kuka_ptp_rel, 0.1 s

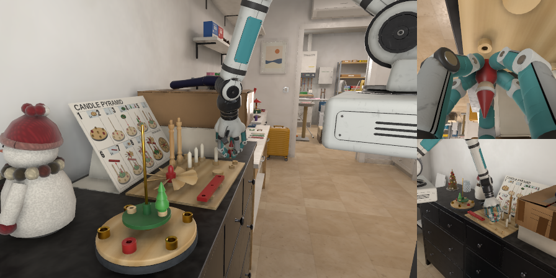R joints 12 37 121 -64 21 84, 512 -182 1038, 12 -36 -92, 79 -53 31, 18, tips 0 -18 147, 17 -5 147, 10 14 146, -9 14 147, -16 -5 147. Torso joints 899. Base. Camera 113 638 1291, 50 -84 -22, -86 -52 0

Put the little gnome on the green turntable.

PTP_REL {A1 -3.04, A2 -0.71, A3 -0.04, A4 4.24, A5 1.64, A6 -0.03}
GRIP(3.3)
